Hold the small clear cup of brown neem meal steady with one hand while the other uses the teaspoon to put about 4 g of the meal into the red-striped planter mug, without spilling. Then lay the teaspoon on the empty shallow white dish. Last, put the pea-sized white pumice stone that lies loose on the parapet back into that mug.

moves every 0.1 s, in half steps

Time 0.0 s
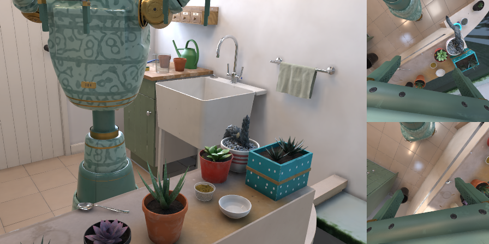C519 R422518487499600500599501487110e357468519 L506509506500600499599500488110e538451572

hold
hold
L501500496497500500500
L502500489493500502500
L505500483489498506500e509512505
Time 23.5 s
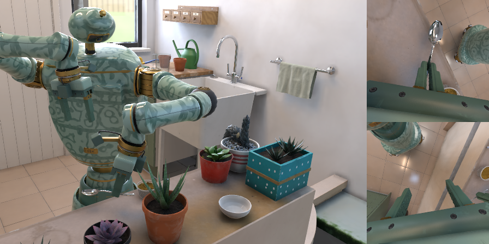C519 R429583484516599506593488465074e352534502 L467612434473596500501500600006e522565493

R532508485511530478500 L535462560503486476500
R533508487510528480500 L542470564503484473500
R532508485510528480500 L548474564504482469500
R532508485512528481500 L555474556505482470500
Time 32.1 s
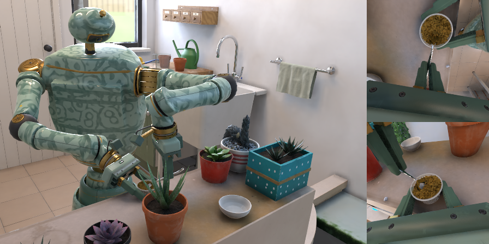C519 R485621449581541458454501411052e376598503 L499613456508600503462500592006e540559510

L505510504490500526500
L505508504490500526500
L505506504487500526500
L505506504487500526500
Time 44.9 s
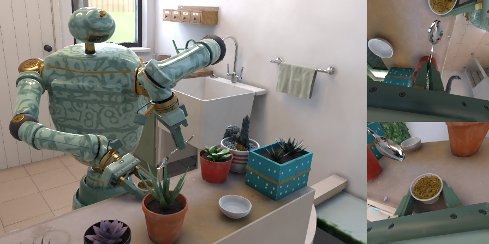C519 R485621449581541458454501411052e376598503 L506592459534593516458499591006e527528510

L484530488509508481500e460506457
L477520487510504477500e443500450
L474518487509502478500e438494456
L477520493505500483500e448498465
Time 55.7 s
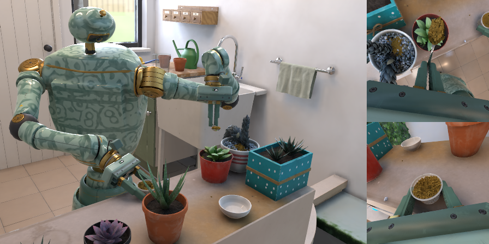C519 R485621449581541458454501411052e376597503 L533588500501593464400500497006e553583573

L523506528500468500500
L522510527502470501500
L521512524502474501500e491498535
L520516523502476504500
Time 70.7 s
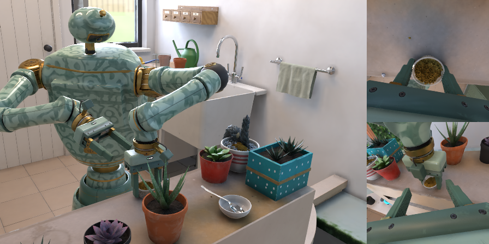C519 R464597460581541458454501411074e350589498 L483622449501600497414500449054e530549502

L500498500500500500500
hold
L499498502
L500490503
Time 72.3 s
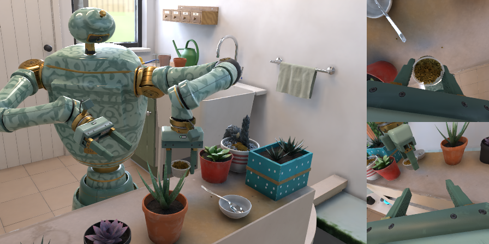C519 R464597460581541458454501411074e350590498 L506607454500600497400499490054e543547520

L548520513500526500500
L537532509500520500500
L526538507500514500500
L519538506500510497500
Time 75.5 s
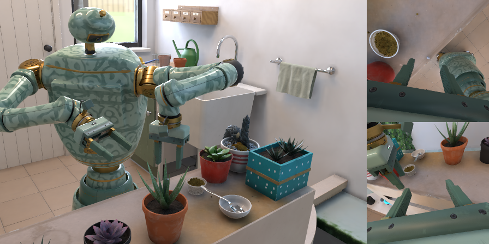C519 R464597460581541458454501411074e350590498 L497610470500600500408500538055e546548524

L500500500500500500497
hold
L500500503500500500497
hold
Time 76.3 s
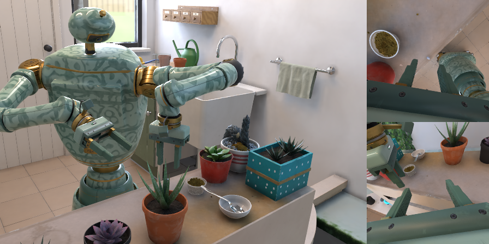C519 R464597460581541458454501411074e350590498 L497611470500600500408500538043e546548524

L500500503499500502497
L500500500
L500498500500500500497
hold
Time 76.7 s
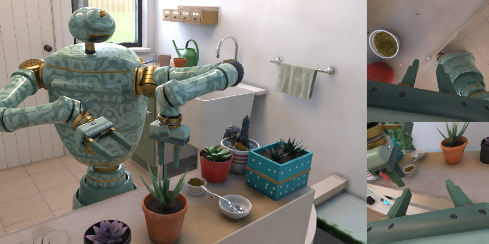C519 R464597460581541458454501411074e350590498 L497611470500600500408500538037e546548524

L499498502500500500497
hold
L502500501500500500497
hold
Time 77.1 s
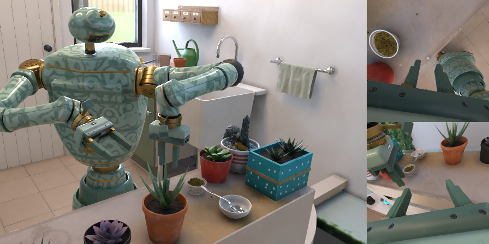C519 R464597460581541458454501411074e350590498 L497611470500600500408500538031e546548524

L499500502500500500497
L499498502
L500498500500500500497
hold
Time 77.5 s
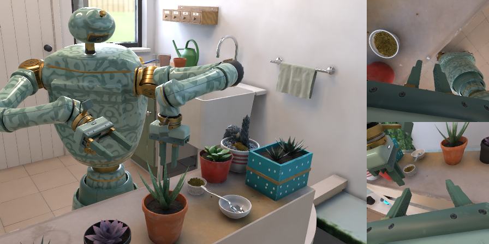C519 R464597460581541458454501411074e350590498 L497611470499600500408499538025e546548524

L499502502500496500497e501508498
L499504502500488500500
L500508503500480500500
L500510503500472500500
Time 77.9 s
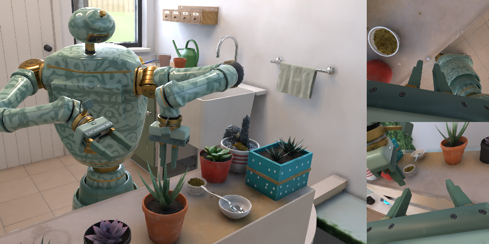C519 R464597460581541458454501411074e350590498 L497612470499600500405499530022e546550524

L499512502500468500500
L499514502500466500500
L500514503500466500500
L500514503500468500500
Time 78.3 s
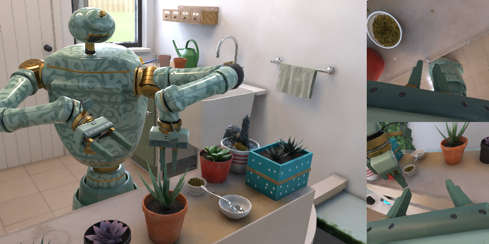C519 R464597460581541458454501411074e350590498 L497615470499600500400499508022e546551523

L499514502500468500500
L499512502500466500500
L500512500500468500500
L500514503500468500500
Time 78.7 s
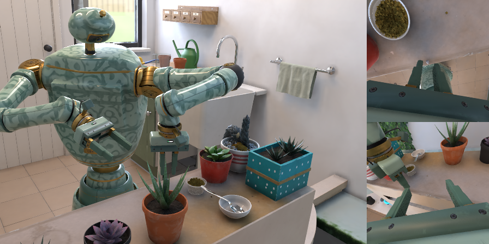C519 R464597460581541458454501411074e350590498 L497618470499600500402499480022e546552523

L500512503500470500500e503512500
L499508502498476499500e501510498
L499506502500484500500
L499502502500494500500
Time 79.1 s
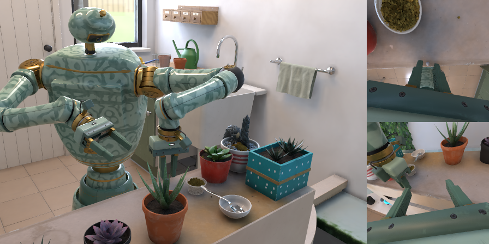C519 R464597460581541458454501411074e350590498 L497621470499600500407499462022e546553523

hold
hold
L500502500
L500508500
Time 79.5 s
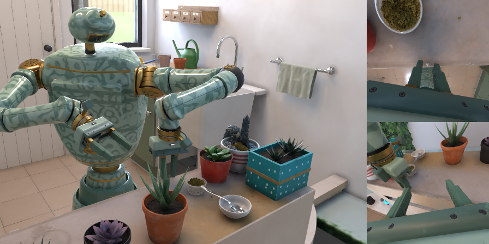C519 R464597460581541458454501411074e350590498 L497621470499600500408500462022e546553523

L500512500
L500512503
L500510503
L500508500
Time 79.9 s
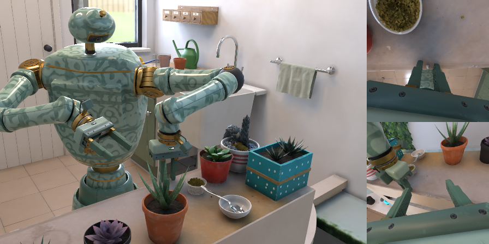C519 R464597460581541458454501411074e350590498 L497624470499600500408500462022e546554522

L500504500
L500504500
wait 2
L500502500
L500500500500500500497
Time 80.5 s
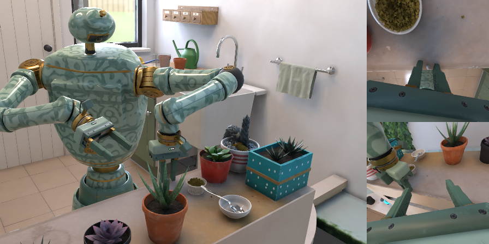C519 R464597460581541458454501411074e350590498 L497624470500600500408500462022e546554522

L500500500500500500496
L500500500500500500497
hold
L500500500500500500497
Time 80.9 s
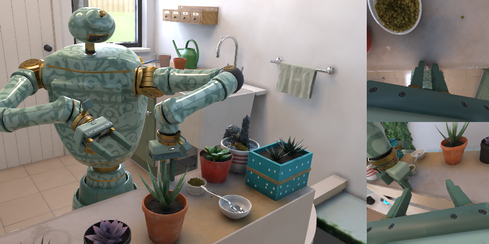C519 R464597460581541458454501411074e350590498 L497624470500600500408500462013e546554522

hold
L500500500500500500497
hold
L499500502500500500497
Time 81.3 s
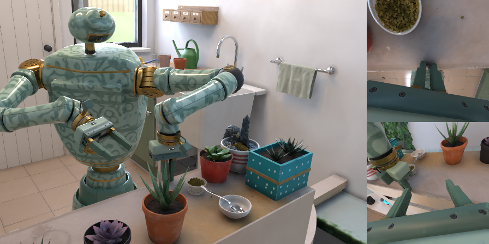C519 R464597460581541458454501411074e350590498 L497624470500600500408500462006e546554522

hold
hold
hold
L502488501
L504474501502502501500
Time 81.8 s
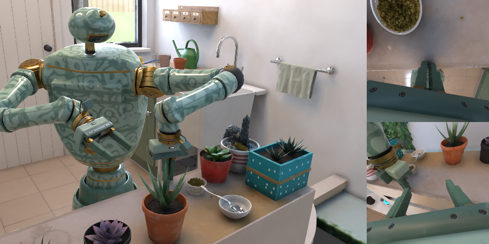C519 R464597460581541458454501411074e350590498 L497622470500600501407500462006e546554522

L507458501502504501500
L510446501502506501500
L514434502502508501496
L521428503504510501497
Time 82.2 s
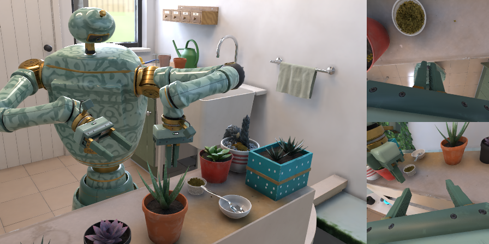C519 R464597460581541458454501411074e350590498 L500609470499600502406499467007e547551525

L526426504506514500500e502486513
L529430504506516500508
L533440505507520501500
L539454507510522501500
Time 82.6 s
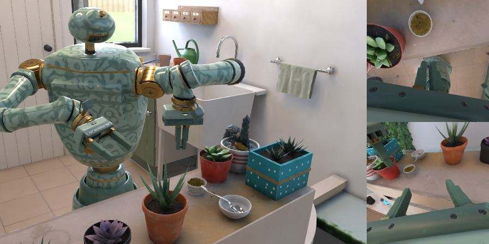C519 R464597460581541458454501411074e350590498 L507595471498600506402499480007e548548528

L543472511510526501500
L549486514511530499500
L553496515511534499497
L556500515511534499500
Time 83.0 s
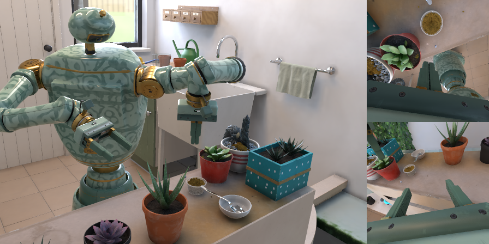C519 R464597460581541458454501411074e350590498 L518592474500599514400499503000e549547531

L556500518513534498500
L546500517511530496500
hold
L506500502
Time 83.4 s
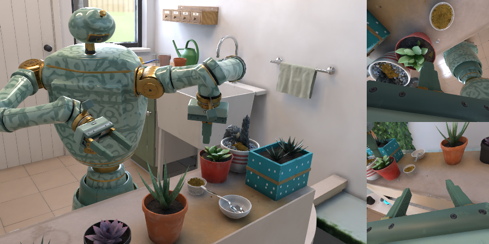C519 R464597460581541458454501411074e350590498 L525592476503598520402500519000e549546533

L502500501501500498500
hold
L499498502500500500522
L499498502500504500500
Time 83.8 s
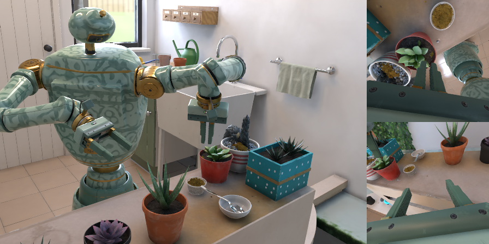C519 R464597460581541458454501411074e350590498 L525592476504598520402500520022e549546533

L497496500501512498500
L494496500503520500500
L490494499503526500500
L490494499504530498500
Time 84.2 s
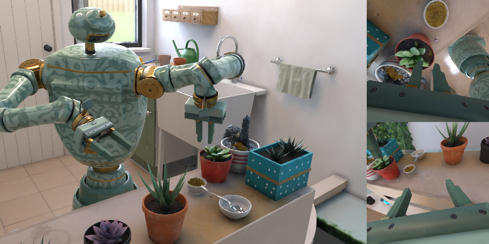C519 R464597460581541458454501411074e350590498 L524592476507598521405500533022e548543532

L490496499504534498500
L490498499504534498500
L490498499504536498500
L489498498504536498500
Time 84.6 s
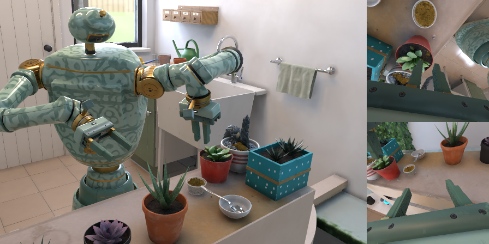C519 R464597460581541458454501411074e350590498 L522591476515596522420500559022e545539530

L489498498503536497500e492490491
L489500501504536495500
L490500499504534495500
L489498498503534497500
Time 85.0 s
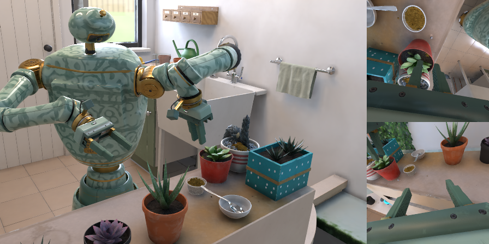C519 R464597460581541458454501411074e350590498 L519591475524595519439500579022e543535528

L489498498503536497500
L489500501503536497500
L490502499501534496500
L490510499501530496500
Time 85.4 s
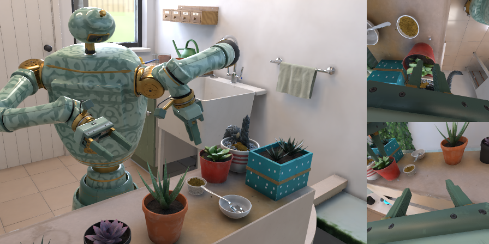C519 R464597460581541458454501411074e350590498 L517592475532594513462500592022e541533527

L490522499501528498500e502510494
L493534499501526498500e507520492
L494546500500522497500
L494554500500518497500
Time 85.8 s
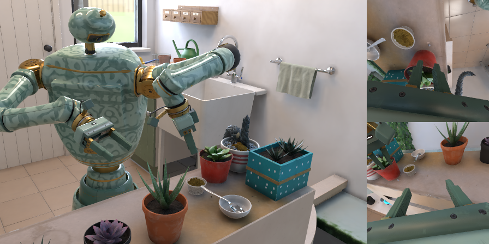C519 R464597460581541458454501411074e350590498 L515601474536593508480500598022e542536525

L499556502498514499500
L503554503500510500500
L506550502500506500500
L506544502500504500500
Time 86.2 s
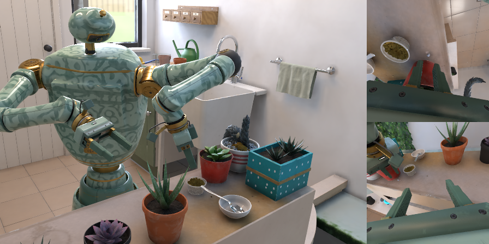C519 R464597460581541458454501411074e350589498 L516613474537593505486500599022e543540523

L509536502
L510528504e509522502
L509522502
L504514501
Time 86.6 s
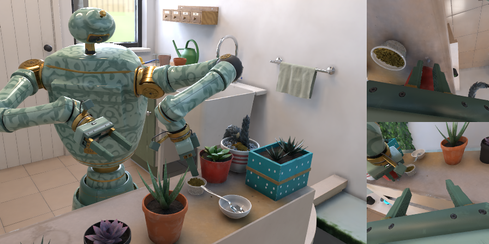C519 R464597460581541458454501411074e350590498 L518619475537593505487500599022e544544523

hold
hold
hold
L502500501
L502504501
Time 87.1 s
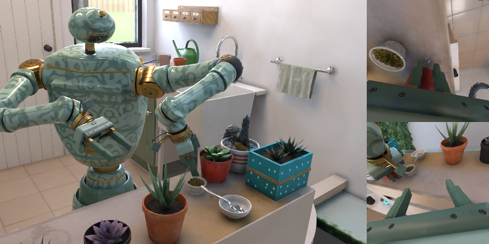C519 R464597460581541458454501411074e350590498 L518620475537593505487500599022e544545523

L502506501
L504510501
L506514502
L504512501
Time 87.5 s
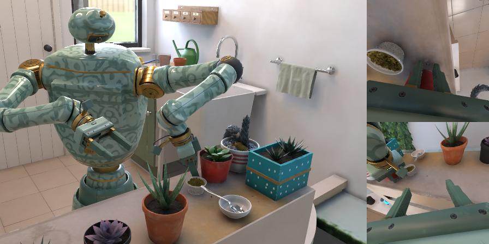C519 R464597460581541458454501411074e350590498 L519622475537593505487500599022e544546523

L503508500
L502504501
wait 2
L499502502
L499498502500500500497
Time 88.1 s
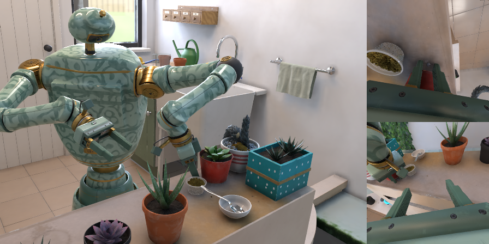C519 R464597460581541458454501411074e350590498 L520623475537593505487500599022e544546523

hold
hold
L499498502500500500497
hold
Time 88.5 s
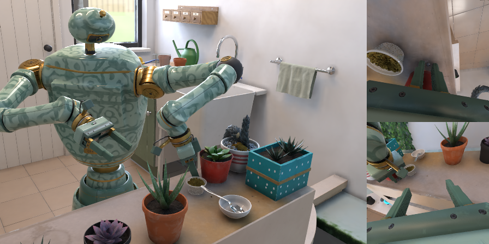C519 R464597460581541458454501411074e350590498 L519623475537593505487500599016e544546523

L500500500500500500497
hold
L502498501500500500497
hold
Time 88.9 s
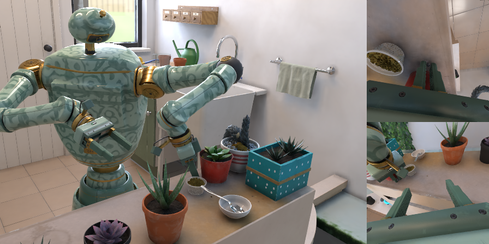C519 R464597460581541458454501411074e350590498 L520623475537593505487500599010e544546523

L499500502500500500497
L499500502
hold
hold
hold
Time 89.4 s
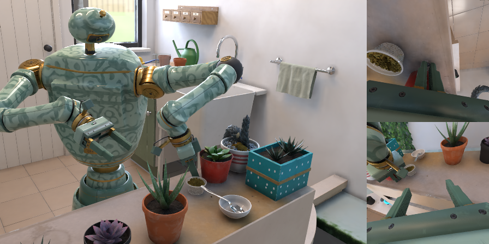C519 R464597460581541458454501411074e350590498 L519623475537593505487500599006e544546523

L497490500500500500496
L494478500
L490466499
L487458499500500500508
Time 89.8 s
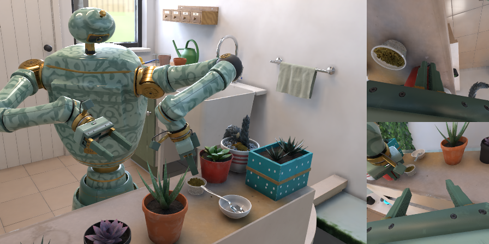C519 R464597460581541458454501411074e350590498 L518618475537593505487500599005e544544523

L487446502e496480507
L492436503e499480513
L498430506500502500500
L506428511500504503500
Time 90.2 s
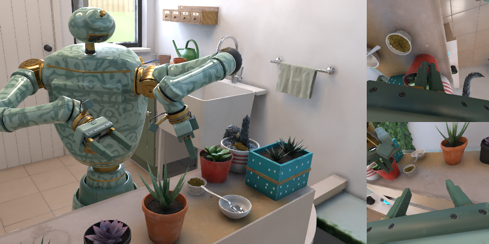C519 R464597460581541458454501411074e350589498 L517603476536593504488500599006e544539526

L520434520500506503500
L534444528500508503500
L545460537500512506500
L549474541500512506500
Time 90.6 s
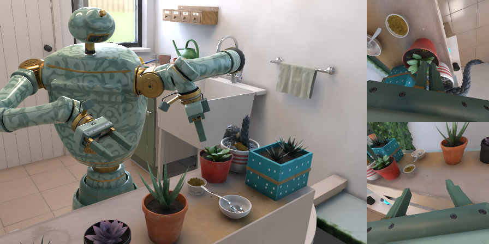C519 R464597460581541458454501411074e350590498 L525592482532595501496501600006e549540539

L549484541502512504500
L548490539503514505500e507498570
L547494541503514505500e495470578
L551492545502512507500e490470581
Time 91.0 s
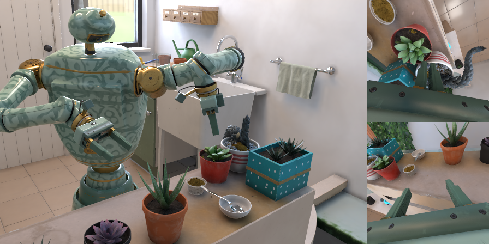C519 R464597460581541458454501411074e350590498 L536590491527596499506500600006e551541555

L551492545501512508500
L545494537500510506500
L533496526500508503500
L517498515502504501500
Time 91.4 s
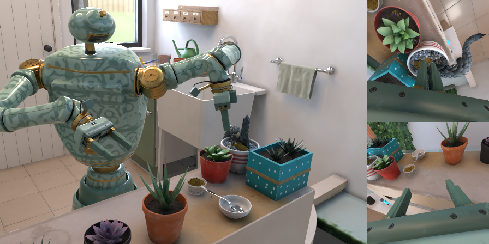C519 R464597460581541458454501411074e350590498 L545589498522597497513500599006e549538569

L506498505
hold
hold
L502508501500494497500
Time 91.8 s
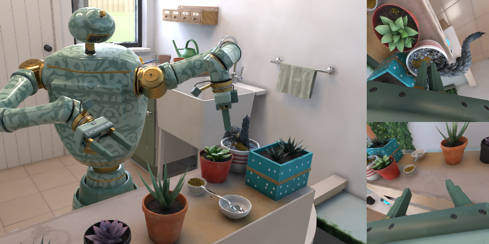C519 R464597460581541458454501411074e350590498 L545589498523597497512500599006e549538570

L504520501500488494500
L506530500499484492500
L507534501499482489500
L507530501498484490500
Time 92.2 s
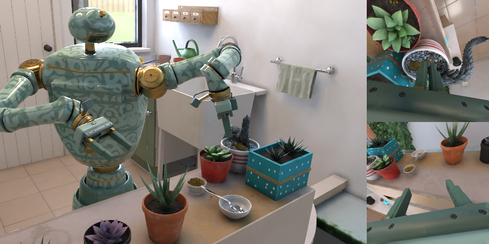C519 R464597460581541458454501411074e350590498 L547596498529596501499500600006e550539567

L504526501500490494500
L503522500500494497500
L500518500
L500514500
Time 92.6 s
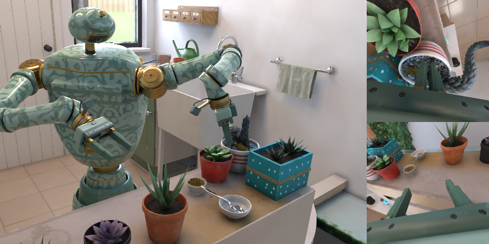C519 R464597460581541458454501411074e350590498 L547601498531595502495500600006e551540566

L502510501
hold
L499500502500500500510
hold
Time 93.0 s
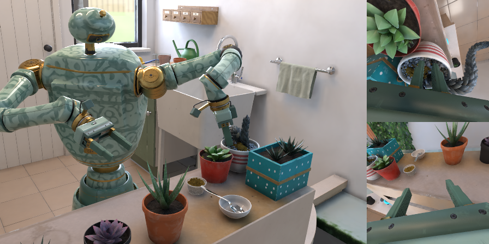C519 R464597460581541458454501411074e350590498 L547602498531595502495500600016e551541565

hold
hold
hold
hold
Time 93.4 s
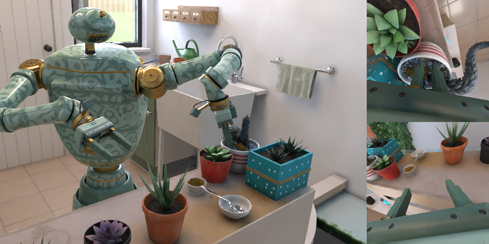C519 R464597460581541458454501411074e350590498 L547602498531595502495500600016e551541565

hold
hold
hold
L500490500e502504501
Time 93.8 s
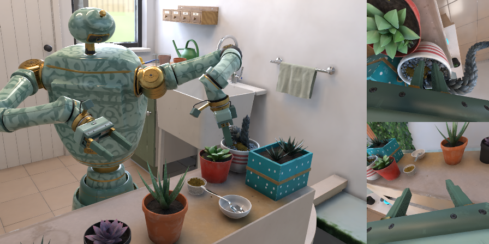C519 R464597460581541458454501411074e350590498 L547602498531595502495500600016e551541565

L499480502
L496468502
L495456503500500500514
L492446509
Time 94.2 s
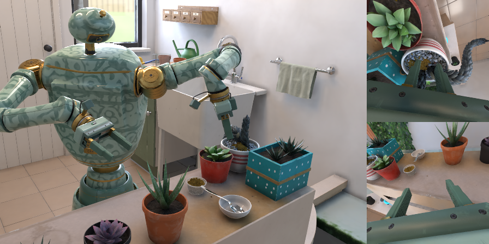C519 R464597460581541458454501411074e350590498 L546594498531595501495500600030e550539566

L488440519
L482438532e484474531
L480438544e481476539
L479440548
